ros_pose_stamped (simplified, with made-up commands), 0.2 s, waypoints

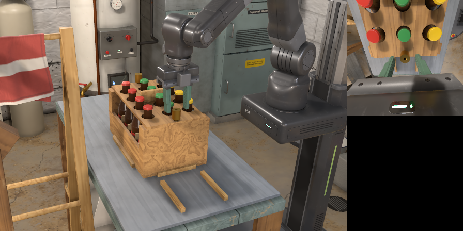R 555 108 227, 0 0 -100, -100 -4 0, 50. Base. Camera 1049 1099 741, -39 -81 -44, -90 43 3
pose: {position: {x: 0.5555, y: 0.1077, z: 0.2267}, orientation: {x: -0.723, y: 0.691, z: 0.001, w: 0.001}}
gripper: {position: 0.0498}
base: {forward: 0.0000, left: 0.0000, turn_left: 0.000}

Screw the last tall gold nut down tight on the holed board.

pose: {position: {x: 0.5496, y: 0.1084, z: 0.2723}, orientation: {x: -0.740, y: 0.673, z: 0.001, w: 0.000}}
